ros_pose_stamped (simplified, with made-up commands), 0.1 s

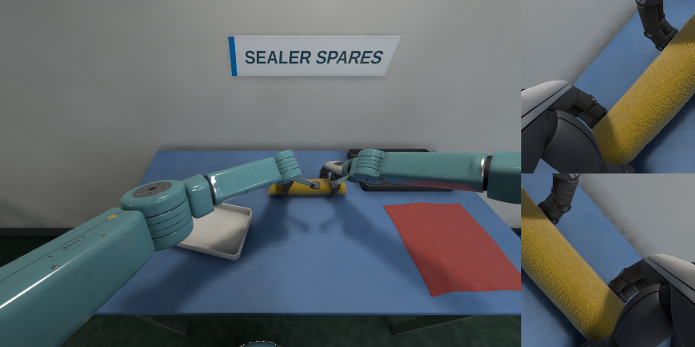R 605 -233 817, 0 0 -100, 98 18 0, 54, tips 16 11 125, 21 81 126, 4 77 126. L 601 -84 817, 0 0 -100, -99 13 0, 50, tips 15 -14 124, 21 -80 126, 5 -78 126. Base. Head 0 46. Camera 155 0 1347, 70 0 -72, 0 -100 0
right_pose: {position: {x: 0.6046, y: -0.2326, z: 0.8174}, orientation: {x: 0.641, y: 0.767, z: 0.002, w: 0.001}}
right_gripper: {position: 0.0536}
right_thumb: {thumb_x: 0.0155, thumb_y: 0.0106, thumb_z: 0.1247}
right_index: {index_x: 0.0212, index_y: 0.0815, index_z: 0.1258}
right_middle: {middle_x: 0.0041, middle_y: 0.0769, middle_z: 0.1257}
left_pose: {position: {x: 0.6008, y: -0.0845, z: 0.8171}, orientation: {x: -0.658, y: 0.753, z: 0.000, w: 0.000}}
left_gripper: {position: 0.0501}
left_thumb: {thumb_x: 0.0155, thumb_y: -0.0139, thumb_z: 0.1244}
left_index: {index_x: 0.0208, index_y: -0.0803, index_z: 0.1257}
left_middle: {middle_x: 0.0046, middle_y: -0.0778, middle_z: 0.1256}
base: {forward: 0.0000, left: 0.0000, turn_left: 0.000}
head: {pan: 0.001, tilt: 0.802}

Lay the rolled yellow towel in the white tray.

right_pose: {position: {x: 0.6041, y: -0.2326, z: 0.8173}, orientation: {x: 0.642, y: 0.767, z: 0.002, w: 0.002}}
right_gripper: {position: 0.0365}
right_thumb: {thumb_x: 0.0155, thumb_y: 0.0146, thumb_z: 0.1247}
right_index: {index_x: 0.0212, index_y: 0.0765, index_z: 0.1258}
right_middle: {middle_x: 0.0041, middle_y: 0.0709, middle_z: 0.1257}
left_pose: {position: {x: 0.6007, y: -0.0845, z: 0.8170}, orientation: {x: -0.658, y: 0.753, z: 0.000, w: 0.000}}
left_gripper: {position: 0.0341}
left_thumb: {thumb_x: 0.0155, thumb_y: -0.0172, thumb_z: 0.1243}
left_index: {index_x: 0.0208, index_y: -0.0753, index_z: 0.1257}
left_middle: {middle_x: 0.0046, middle_y: -0.0719, middle_z: 0.1256}
base: {forward: -0.0001, left: -0.0003, turn_left: 0.000}
head: {pan: 0.003, tilt: 0.802}
